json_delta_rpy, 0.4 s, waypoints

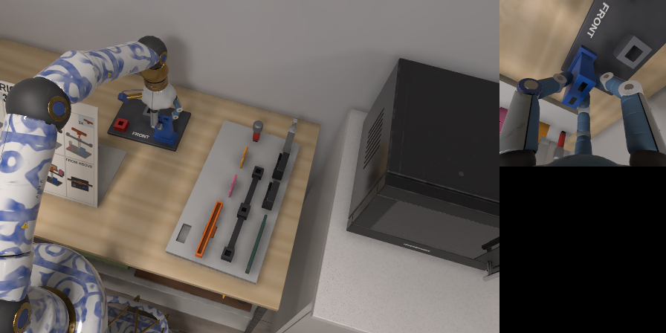R 656 -24 98, -3 -1 -100, 100 1 -3, 24, tips 0 -23 147, 15 11 146, -14 11 145. Base. Camera 61 -369 1018, 49 6 -87, 26 -96 8

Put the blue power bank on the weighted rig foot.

{"arm": {"position": {"x": -0.1, "y": 0.0, "z": -15.5}, "grip": 0.06, "thumb": {"thumb_x": 0.0, "thumb_y": 6.8, "thumb_z": -2.6}, "index": {"index_x": -3.8, "index_y": -4.8, "index_z": -2.3}, "middle": {"middle_x": 2.0, "middle_y": -5.0, "middle_z": -2.0}}}
